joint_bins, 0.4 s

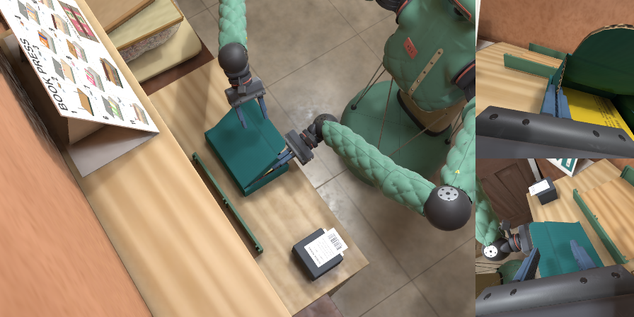R joints 94 46 -75 103 -65 67 -22, 777 -76 238, 8 68 -73, 99 -16 -5, 60. L joints 114 28 -124 126 -164 86 123, 775 40 98, 98 3 -20, 4 -100 5, 2. Torso joints 459. Base. Camera 1188 518 1776, -18 -31 -93, -84 54 -2

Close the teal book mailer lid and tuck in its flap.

123 112 130 109 140 145 99 140 128 128 128 128 128 128 128 0 128 128 128 128
